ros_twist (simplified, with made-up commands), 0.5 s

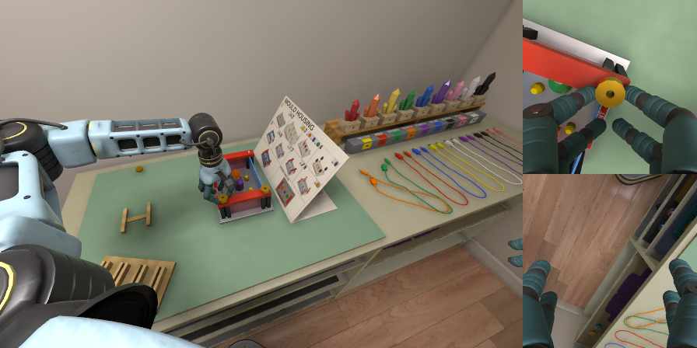R 431 -339 274, 0 0 -100, 24 97 0, 112, tips 19 -66 131, 19 66 131, -19 66 131, -19 -66 131. L 426 331 117, 0 0 -100, -90 43 0, 24, tips 19 20 131, 19 -20 131, -19 -11 129, -19 10 128. Base. Head 27 45. Camera 126 37 603, 63 32 -71, 45 -89 0

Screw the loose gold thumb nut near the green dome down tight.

right_twist: {linear: {x: 0.000, y: 0.000, z: 0.000}, angular: {x: 0.00, y: 0.00, z: 0.00}}
right_gripper: {position: 0.112}
right_thumb: {thumb_x: 0.000, thumb_y: 0.000, thumb_z: 0.000}
right_index: {index_x: 0.000, index_y: 0.000, index_z: 0.000}
right_middle: {middle_x: 0.000, middle_y: 0.000, middle_z: 0.000}
right_ring: {ring_x: 0.000, ring_y: 0.000, ring_z: 0.000}
left_twist: {linear: {x: -0.016, y: 0.004, z: 0.002}, angular: {x: 0.00, y: 0.00, z: 0.80}}
left_gripper: {position: 0.032}
left_thumb: {thumb_x: 0.000, thumb_y: 0.019, thumb_z: 0.002}
left_index: {index_x: 0.000, index_y: -0.023, index_z: 0.004}
left_middle: {middle_x: 0.000, middle_y: 0.000, middle_z: -0.002}
left_ring: {ring_x: 0.000, ring_y: 0.000, ring_z: -0.002}
cmd_vel: {linear: {x: 0.000, y: 0.000}, angular: {z: 0.000}}
head: {pan: 0.00, tilt: 0.00}
